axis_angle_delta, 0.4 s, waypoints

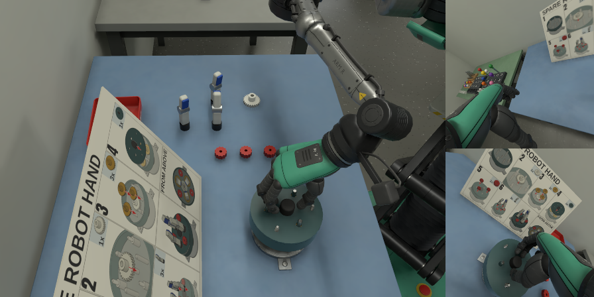R 529 -166 108, 0 0 -100, 77 -64 0, 31, tips 15 24 125, 24 70 125, 6 69 125, -10 40 66, -22 39 59. L 542 178 242, 0 0 -100, -100 0 0, 96, tips 15 12 123, 21 -106 124, 4 -106 125, -12 -107 122, -28 -104 102. Base. Camera 849 8 686, -42 -46 -78, -75 66 2

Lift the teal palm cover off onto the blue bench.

right position: 0.0 0.0 -0.3; rotation: -0.03 0.07 1.00 0.6; gripper: 1.9; thumb: 0.0 0.4 -0.1; index: 0.0 -0.9 0.0; middle: 0.0 -0.7 0.0; ring: 0.0 0.0 0.0; little: 0.0 0.0 0.0
left position: 0.0 0.0 0.0
base: 0.0 0.0 0.0
